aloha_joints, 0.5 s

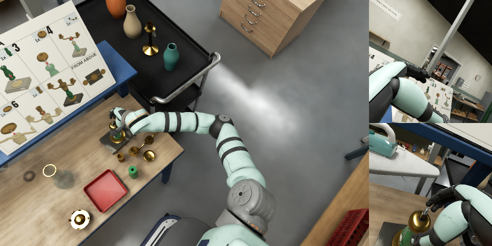R joints 43 51 -38 99 57 -85 109, 571 -242 1021, 18 31 -93, 86 -51 0, 52, tips 13 7 105, 20 71 106, 5 71 105. L joints 35 68 8 111 132 -48 65, 432 229 1434, -3 -100 -6, -96 4 -27, 81, tips 13 10 103, 18 -89 104, 3 -89 105. Torso joints 354. Base. Camera 188 -22 1952, 17 -39 -91, -80 -59 11
[0.606, 1.191, 0.148, 1.942, 2.299, -0.834, 1.139, 1.00, 0.013, 0.010, 0.103, 0.018, -0.089, 0.104, 0.003, -0.089, 0.105, 0.746, 0.882, -0.666, 1.726, 1.003, -1.480, 1.896, 0.64, 0.013, 0.007, 0.105, 0.020, 0.071, 0.106, 0.005, 0.071, 0.105, 0.354, 0.000, 0.000, 0.000]

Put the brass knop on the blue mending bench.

[0.606, 1.190, 0.148, 1.942, 2.299, -0.834, 1.139, 1.00, 0.013, 0.010, 0.103, 0.018, -0.089, 0.104, 0.003, -0.089, 0.105, 0.737, 0.859, -0.679, 1.707, 0.965, -1.457, 1.894, 0.59, 0.013, 0.010, 0.105, 0.020, 0.069, 0.106, 0.005, 0.067, 0.105, 0.354, 0.000, 0.000, 0.000]
